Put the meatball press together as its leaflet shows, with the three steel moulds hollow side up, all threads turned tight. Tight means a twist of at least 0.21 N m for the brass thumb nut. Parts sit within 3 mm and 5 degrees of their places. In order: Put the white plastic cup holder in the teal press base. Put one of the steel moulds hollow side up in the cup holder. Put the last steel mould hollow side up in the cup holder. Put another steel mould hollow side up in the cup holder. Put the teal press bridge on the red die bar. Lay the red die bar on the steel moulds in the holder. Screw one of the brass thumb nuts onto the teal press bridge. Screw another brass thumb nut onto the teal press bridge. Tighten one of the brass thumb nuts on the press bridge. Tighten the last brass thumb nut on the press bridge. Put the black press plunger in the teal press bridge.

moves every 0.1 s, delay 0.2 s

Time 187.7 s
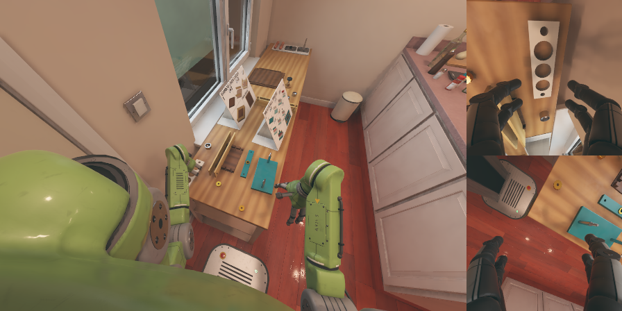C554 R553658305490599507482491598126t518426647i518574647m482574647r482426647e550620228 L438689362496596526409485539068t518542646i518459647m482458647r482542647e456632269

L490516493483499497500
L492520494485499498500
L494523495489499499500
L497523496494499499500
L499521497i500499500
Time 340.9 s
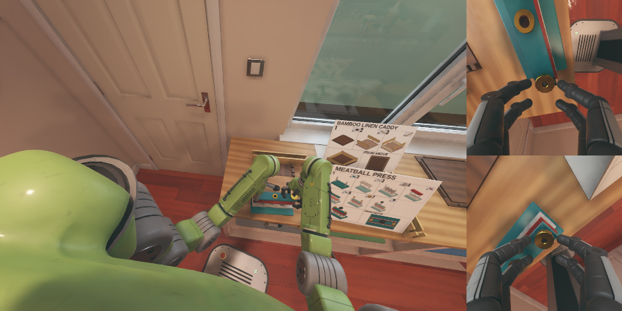C554 R568682318495600496564500423040t519472646i518528647m482527646r482473646e554630247 L524682326494600503462500407040t519528647i518472647m482472646r482528646e473644275

hold
Rt500502500i500497500m500498500r500502500 Lt500497500i500503500m500502500r500497500
Rt500508500i500492500m500493500r500508500 Lt500491500i500509500m500508500r500492500
Rt500511500i500488500m500489500r500511500 Lt500488500i500512500m500512500r500488500
Rt500510500i500489500m500489500r500510500 Lt500495500i500508500m500508500r500492500
Rt500505498i500490496m500492497r500508497 Lt500493497i500510496m500509497r500491497
Rt500515493i500476489m500481491r500519491 L499500500t500483492i500524488m500520490r500480490
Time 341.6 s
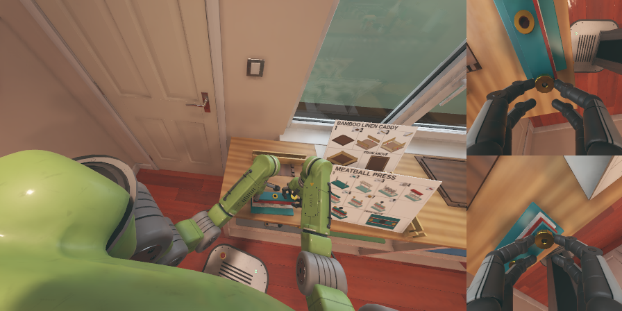C554 R568682318495600496564500423026t519480647i518522648m482518646r482482646e554630247 L524682326494600503462500408026t519521648i518479648m482482646r482518647e473643276

Rt500524487i500464480m500471483r500529483 Lt500474487i500536480m500530483r500470482
Rm500476486 Lr500476486
R499499500500503500500t500527487i500461479m500479488r500521488 L500499500500504500500t500471486i500537480m500520489r500479489
R498499503500523500500m500480489r500521489 L502499503500524500500e501496500
R497499505501544500500 L504499505500546500500
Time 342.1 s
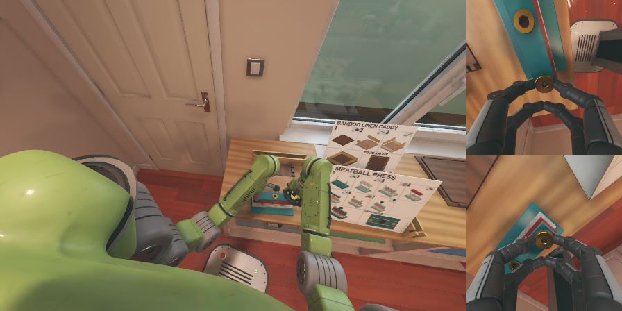C554 R568682318494600495563500422023t519481646i518520646m482505640r482495640e554630247 L523682326493600502460500408023t519519646i518481646m482495640r482505640e473643276

R497499507501556499500 L506499506500558500500
R498499508500559500500 L507499505500561499500
R500499508500559500500 L508499502500561499500
R502499508500558500500 L508499500500561500500
R503499507500559500500 L508499498500561500500
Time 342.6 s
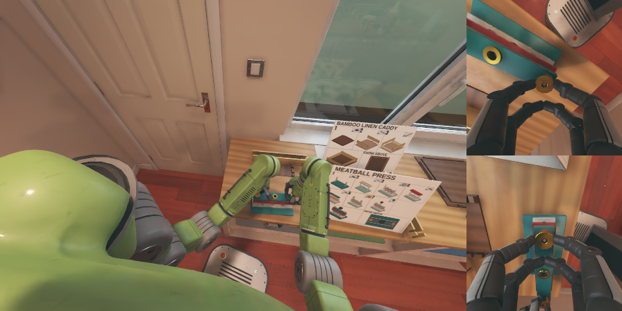C554 R567683323494600502466500406022t519482646i518520646m482505641r482495641e554635248 L527683329499600507400500491022t519519646i518481646m482494641r482504641e472642275

R505499506501559500500 L508499497500561500500
R506499504501559500500 L507499495500561499500
R507499503500558500500 L506499493500561499500
R508499502500559500500 L504499492500561500500
R508499500500559500500 L503499491500561500500
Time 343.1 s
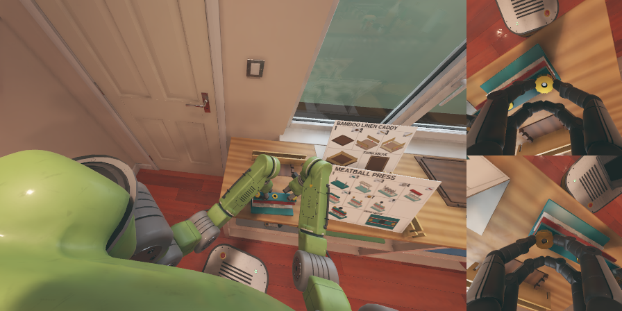C554 R570683325498600507404500472022t519481646i518520646m482505641r482495641e554639248 L531683327505600504437500578022t519519646i518480646m482494641r482504641e472641275

R507499498500558500500 L501499491500561500500
R507499497500559500500 L498499490500561500500
R506499495500559500500 L496499491500561500500
R505499494500559500500 L495499492500561500500
R504499493500559500500 L493499493500561500500
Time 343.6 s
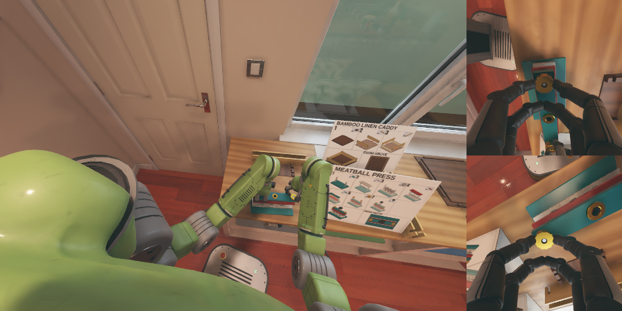C554 R575683324504600505428499569022t519481646i518520646m482505641r482495641e554641249 L532683322506600497540500592022t519519646i518480646m482494641r482504641e471638274

R502499492500558500500 L491499494500560500500
R501499493500553500500 L491499497500556500500
R500499494500547500500e501502502 L491499498500550501500e499484499
R499499494500541500500 L492499499500544501500
R498499495499537500500 L493499501500539500500
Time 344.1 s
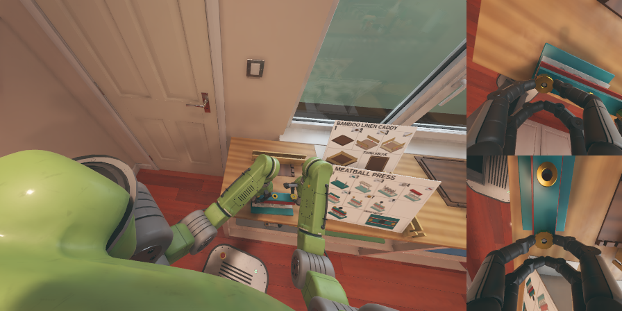C554 R576683321506600500516499599022t519481646i518519646m482505641r482495641e555643249 L528683320501600493599500514022t519519646i518480646m482494641r482504641e470632274

R497499495499536499500 L493499502500537500500
R497499496500533499500 L493499502501534500500
R498499497500522500500 L495499501501522500500
hold
L498499501500502500500
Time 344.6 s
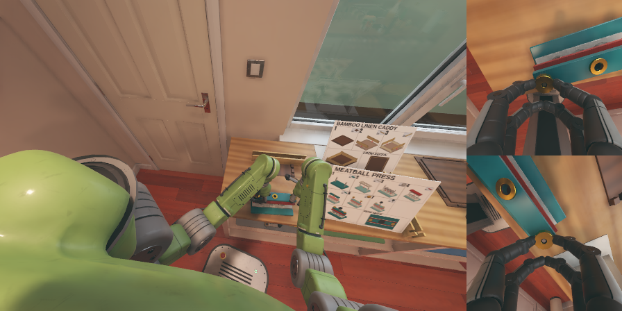C554 R575683318505600496566500575023t517481646i518519646m482505641r482495641e554644250 L526683320497600494590500456023t520519646i518480646m482494641r482504641e470629273

Lt498473487i501538480m500521488r500480488
Li501538480
Li502538480
Rt501521491i500470486m500484491r500516491 Lt498479491i501530486m500516491r500484491
Rt500507498i500489497m500494498r500506498 Lt499492498i501511497m500506498r500494498
R500498500t500499500i500501500m500501500r500499500 Lt500501500i500499500m500499500r500501500
Rt500499500 L499499500i500499500
Rt501499499i500502499m500501499r500499499 Lt500501499i500498499m500499499r500501499
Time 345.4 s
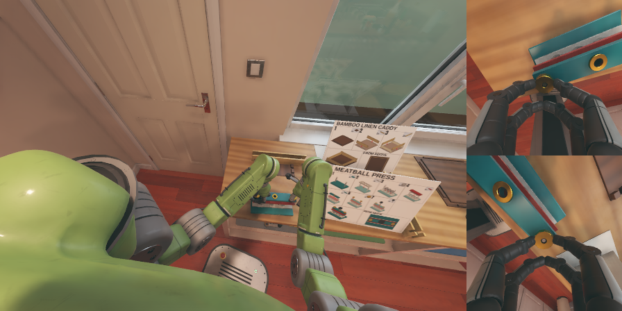C554 R575683318505600495567500574024t517479646i518520646m482506642r482495642e555643250 L526683320497600493589500455025t520521647i518480647m482494642r482505642e470628273

R499499499t500499500i500502500m500502500r500498500 L499499499t500501500i500498500m500498500r500502500
Rt501496499i500505500m500508501r500492501 Lt500505500i500495500m500492502r500508502
Rt501489500i500511501m500518504r500481504 Lt499512500i500490501m500482504r500519504
Rt501488500i500512500m500522504r500477504 Lt498513500i500488500m500478504r500523504
Rt500493500i500508500m500518503r500482503 Lt498507500i500492500m500483503r500518503
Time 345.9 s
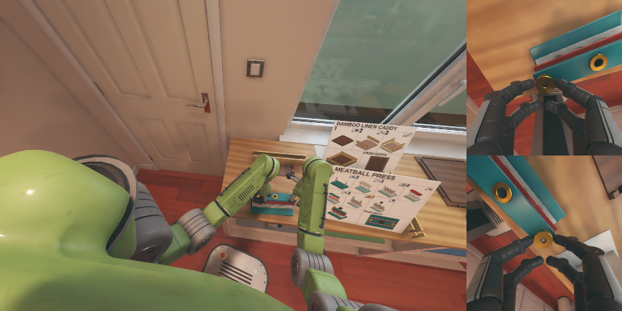C554 R575683318505600495568500574038t518472646i518526646m482515643r482485643e555643250 L526683320497600494589500455038t520528647i518474647m482484644r482515644e470628273

Rt500498500i500504500r500489501 Lt499501500m500490501r500511501
Rm500505501r500495501 Lm500495501
Lr500503500
Lm500498500
Rm500501500r500499500
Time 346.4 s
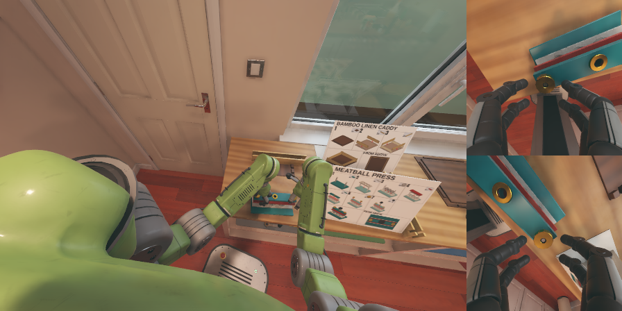C554 R575683318505600495568500574053t518465646i518534647m482534646r482466647e555643250 L526683320497600494589500455053t518535647i518466647m482466647r482534646e470628273

hold
R499497499 L500497499
R499489499 L500487501
R498481496501500500500 L500478505501500500500
R493478482501500501500 L500479522502497501500
R488480468502499502500 L500486540504495503500
R485486460502499502500 L496492552506494503500
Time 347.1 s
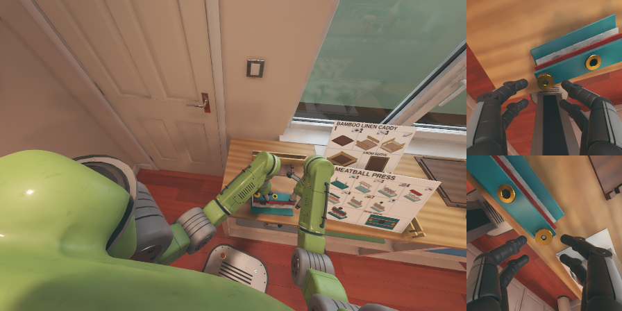C554 R575678317505600496567499574053t518465646i518534647m482534646r482465647e554641247 L526677322497600495589500455053t518535647i518466647m482466646r482534646e472625275

R485491460502499502500 L488496552507493503500
R486495464501500502500 L472497544507492503500
R488496471500500502500 L458497533508492503500
R491498479500500502500 L448497522508493503500
R493498485 L443497516507494503500
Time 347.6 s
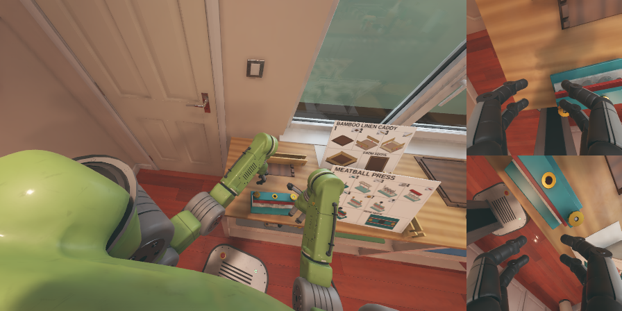C554 R567672299502600500567499575053t518465646i518534647m482534646r482465647e549638228 L518674346491600503594509467053t518535647i518466647m482466646r482534646e474623284

R496499491 L443497513507494503500
L443498514507493503500
L443498514507493503500
L444498514506494502500
L444497513506494502500
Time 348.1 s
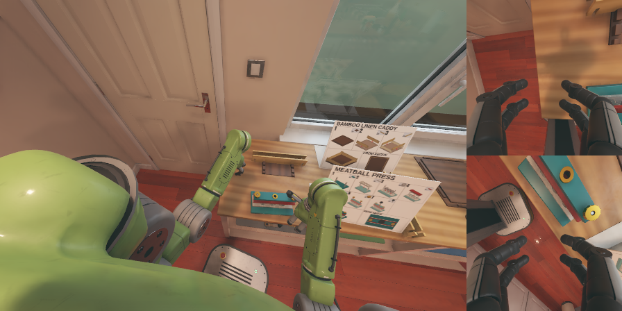C554 R566671294500600500567500575053t518465646i518534647m482534646r482465647e549637224 L490673356486598514597516480053t518534647i518466647m482465646r482534646e465626278

L443497512507493503500
L443498512507493503500
L443498513507494502500
L443497513507494502500
L444497513507494502500
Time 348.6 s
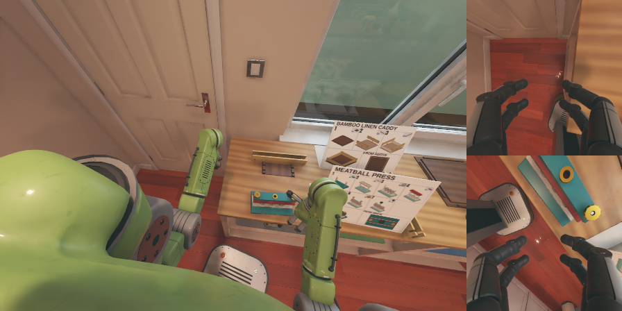C554 R566671294500600500567500575053t518465646i518534647m482534646r482465647e549637224 L461672363482596523598520493053t518534647i518466647m482465646r482534646e459628275

L444497513507494502500
L443497514508494502500
L443497513508493501500
L443497513508494501500
L444497513508494501500
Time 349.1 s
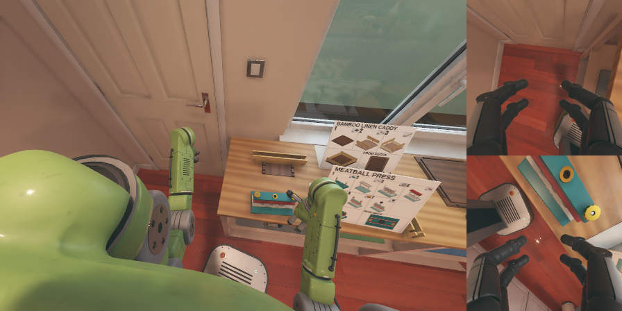C554 R566672294500600500567500575053t518465646i518534647m482534646r482465647e549637224 L431670371477592532597522506053t518534647i518466647m482465646r482534646e455630277

L444497513508494501500
L444496514508494501500
L444497514508494501500
L446497513507494501500
L449497511507495501500
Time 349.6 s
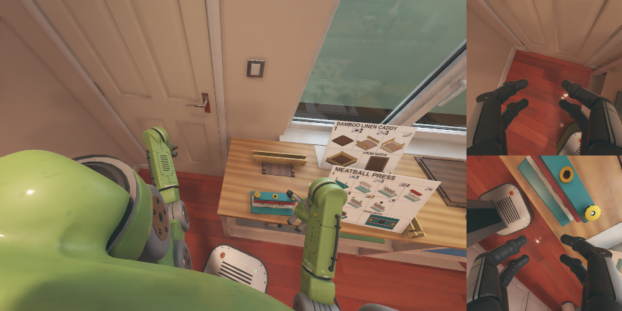C554 R566671294500600500567500575053t518465646i518534647m482534646r482465647e549637224 L402669378473587541596521519053t518534647i518466647m482465646r482534646e447630284

L457497509507496501500
L466497507506497500500
L476497506504497500500
L484497504
R501500499 L493499501
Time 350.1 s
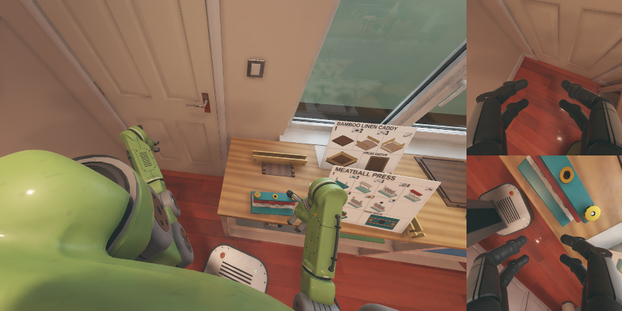C554 R566671294500600500567500575053t518465646i518534647m482534646r482465647e549637224 L378668384469583547594519529053t518534647i518466647m482465646r482534646e439629291

L498498500501500501500
hold
L501499498501500500500
hold
hold
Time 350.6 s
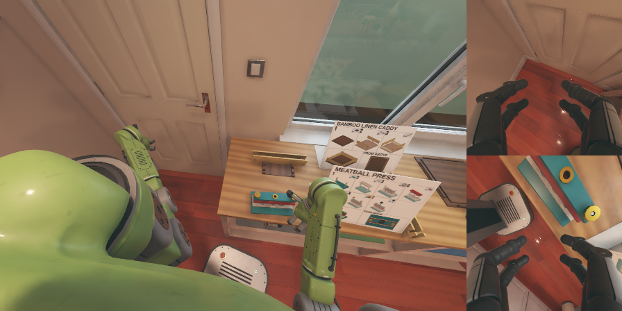C554 R566672294500600500567500575053t518465646i518534647m482534646r482465647e549637224 L376668385468582548593519530053t518534647i518466647m482465646r482534646e438629291

hold
hold
R501500499 L501498499
L502498499
R501500498
hold
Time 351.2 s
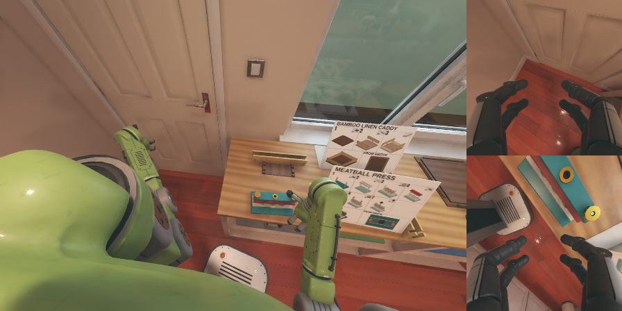C554 R566672294500600500567500575053t518465646i518534647m482534646r482465647e549637224 L376668385468582548594519530053t518534647i518466647m482465646r482534646e438629291

R501500499
hold
B500498501
B501493502
B501484504
B502475506
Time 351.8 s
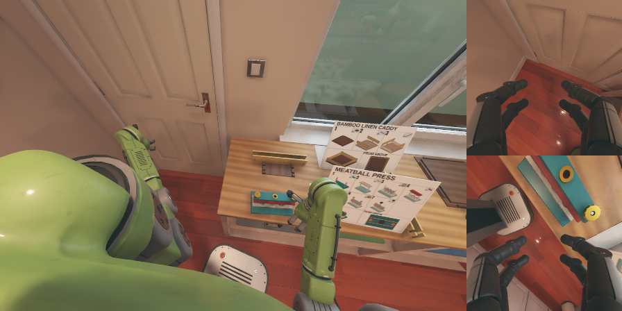C554 R567672294500600500567500575053t518465646i518534647m482534646r482465647e550637224 L377668385468582548594518530053t518534647i518466647m482465646r482534646e439629291

B502467509
L504496497 B504460511
B504452513
B505445514
B505440516
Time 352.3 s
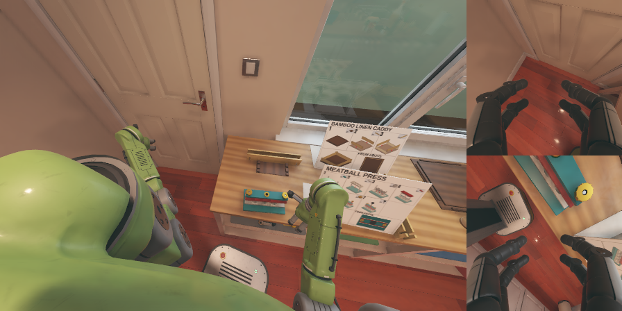C554 R567672294500600500567500575053t518465646i518534647m482534646r482465647e550637224 L377668385468582548594519530053t518534647i518466647m482465646r482534646e439629291

B506437517
B506433518
B506430519
B507427520
B507427520
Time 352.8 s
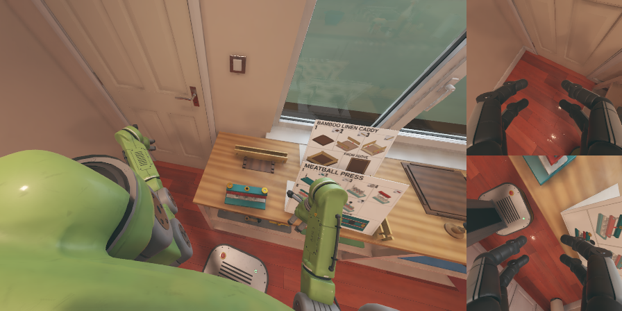C554 R566672294500600500567500575053t518465646i518534647m482534646r482465647e550637224 L377668385468582548594518530053t518534647i518466647m482465646r482534646e439629291

B507428519
B506429519
B506431518
B506435518
B506440516
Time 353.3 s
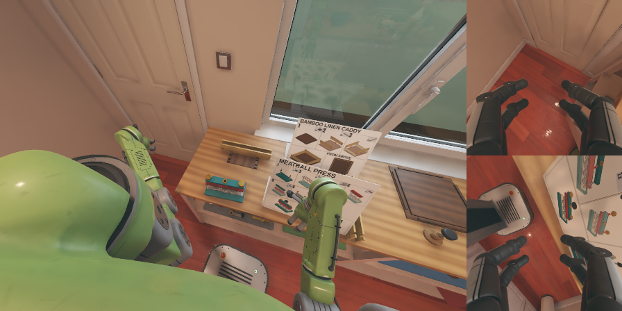C554 R566672294500600500567500575053t518465646i518534647m482534646r482465647e549637224 L376668385468582548594519530053t518534647i518466647m482465646r482534646e438629291

B505445515
B504452513
B503459511
B503466509
B502474507
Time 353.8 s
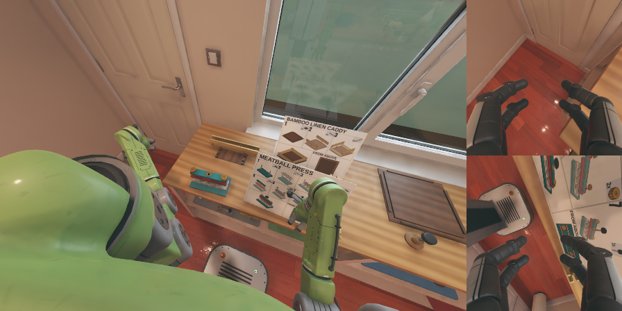C554 R565672294500600500567500575053t518465646i518534647m482534646r482465647e548637225 L376667385468582548593519530053t518534647i518466647m482465646r482534646e437629291

B501483505
B500492502
hold
hold
hold
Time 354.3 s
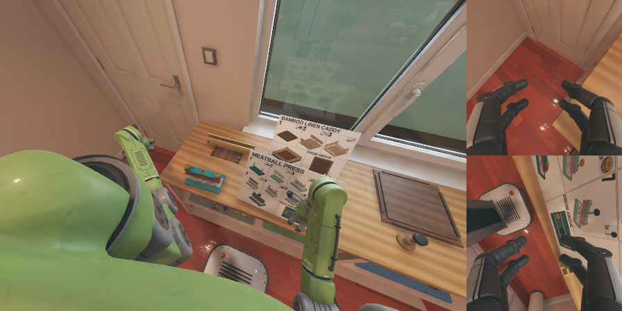C554 R566672294500600500567500575053t518465646i518534647m482534646r482465647e548637224 L376667385468582548593519530053t518534647i518466647m482465646r482534646e437629291

hold
hold
R508491497501498498500t500499500i500502500m500502500r500499500
R516482496501495496500t500493500i500507500m500507500r500493500
R529480494501492493500t500492500i500508500m500508500r500492500
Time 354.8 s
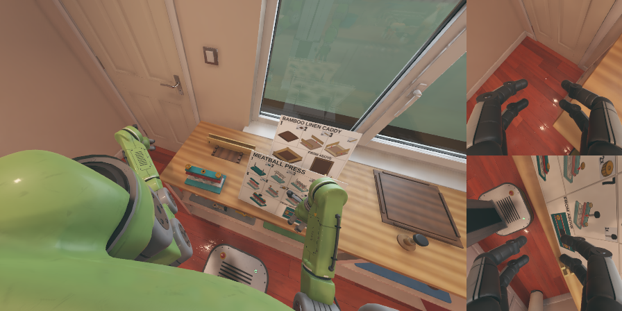C554 R567671294501600500566499575053t518465646i518535647m482535646r482465647e549636224 L377668385468582548594519530053t518534647i518466647m482465646r482534646e438629291

R541485492501490491500e498486497 Le500501500
R550492491501489490500
R554498490501489489500i500502500
R557501490501489489500
R557500490500489489500
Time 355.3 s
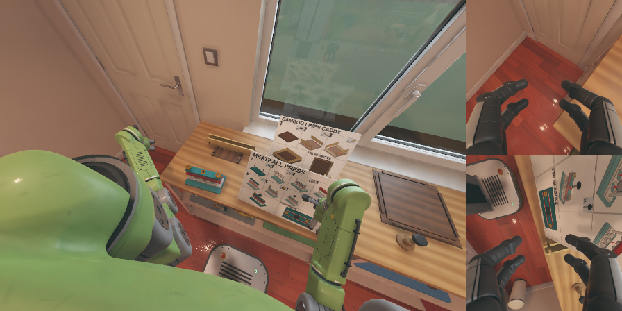C554 R589665291515599504551489585069t518457646i518542647m482542646r482458647e549633224 L377669385468582548594518530053t518534647i518466647m482465646r482534646e438630291

R557500490500490489500
R556500489500490489500
R556500489499489489500
R556500490499490488500
R556500491498490488500
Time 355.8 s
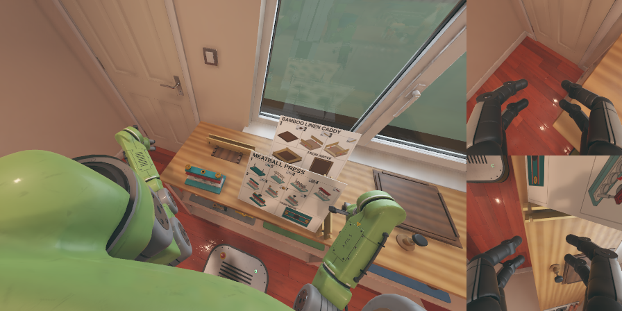C554 R617665286531595508531482593070t518457646i518543647m482542646r482458647e551637228 L376669385468582548594519530053t518534647i518466647m482465646r482534646e438630291

R556500490498490488500
R557500490498490488500
R557500490498490488500
R556500490497491488500
R556500490497491488500
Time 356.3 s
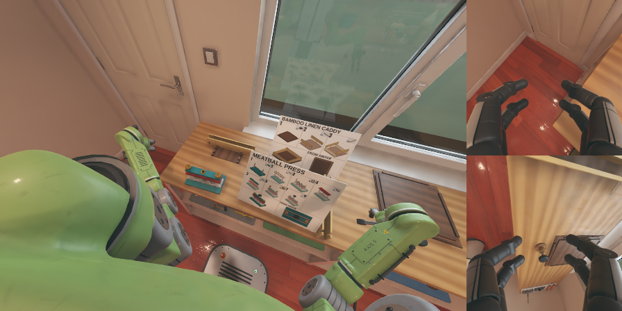C554 R647665281547587511511482598070t518457646i518543647m482542646r482457647e559639232 L376669385468582548594519530053t518534647i518466647m482465646r482534646e438630291

R556500490497491488500
R556501490497491488500
R555501490496491488500
R555503490495491490500
R550508492494492495500
